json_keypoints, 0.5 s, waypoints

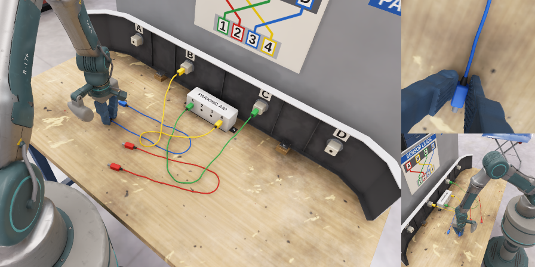R 446 276 832, 1 0 -100, -99 -13 -1, 15. Base. Camera 27 -359 1594, 57 35 -75, 60 -80 9
{"arm": {"points": [444.8, 275.9, 952.1, 462.7, 278.6, 832.2, 428.4, 274.0, 831.9]}, "base": [0.0, 0.0, 0.000]}

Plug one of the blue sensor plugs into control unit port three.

{"arm": {"points": [465.2, 236.1, 1047.4, 476.3, 233.7, 927.5, 457.0, 238.8, 927.3]}, "base": [-0.1, 0.0, 0.000]}
